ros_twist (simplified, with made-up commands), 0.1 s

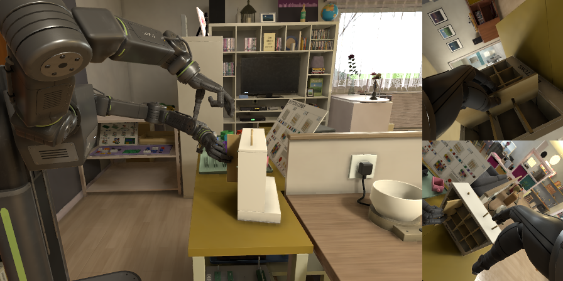R 484 -229 1083, 8 -2 -100, 99 -7 8, 81, tips 13 -11 103, 20 89 104, 5 90 105, -8 34 56, -18 32 50. L 575 -113 905, 77 -51 -37, 54 84 -3, 1, tips 12 -33 104, 20 -46 105, 5 -46 105, -9 -36 47, -18 -35 43. Base. Camera 304 -877 1200, 25 93 -27, 96 -26 -2

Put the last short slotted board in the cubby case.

right_twist: {linear: {x: 0.000, y: 0.000, z: 0.000}, angular: {x: 0.00, y: 0.00, z: 0.00}}
right_gripper: {position: 0.081}
right_thumb: {thumb_x: 0.000, thumb_y: 0.000, thumb_z: 0.000}
right_index: {index_x: 0.000, index_y: 0.000, index_z: 0.000}
right_middle: {middle_x: 0.000, middle_y: 0.000, middle_z: 0.000}
right_ring: {ring_x: 0.000, ring_y: 0.000, ring_z: 0.000}
right_little: {little_x: 0.000, little_y: 0.000, little_z: 0.000}
left_twist: {linear: {x: 0.039, y: -0.022, z: 0.000}, angular: {x: 0.00, y: 0.00, z: 0.00}}
left_gripper: {position: 0.000}
left_thumb: {thumb_x: 0.000, thumb_y: 0.000, thumb_z: 0.000}
left_index: {index_x: 0.000, index_y: 0.000, index_z: 0.000}
left_middle: {middle_x: 0.002, middle_y: -0.010, middle_z: 0.008}
left_ring: {ring_x: 0.000, ring_y: 0.000, ring_z: 0.000}
left_little: {little_x: 0.000, little_y: 0.000, little_z: 0.000}
cmd_vel: {linear: {x: 0.000, y: 0.000}, angular: {z: 0.00}}
